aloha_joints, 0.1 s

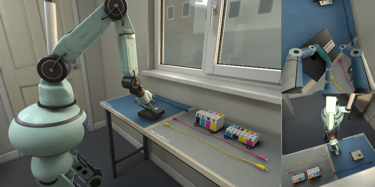R joints 2 37 134 -34 -39 62, 463 70 69, 57 33 -75, 76 -56 33, 49, tips 0 -35 147, 22 13 144, -31 20 146. Torso joints 291. Base. Camera 154 -797 458, 25 92 -31, 96 -28 -3
[0.035, 0.644, 2.332, -0.587, -0.681, 1.086, 0.35, 0.000, -0.035, 0.147, 0.022, 0.013, 0.144, -0.031, 0.020, 0.146, 0.291, 0.000, 0.000, 0.000]

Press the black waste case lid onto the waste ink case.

[0.000, 0.540, 2.365, -0.567, -0.626, 1.148, 0.24, 0.000, -0.028, 0.145, 0.022, 0.013, 0.144, -0.025, 0.011, 0.144, 0.291, 0.000, 0.000, 0.000]
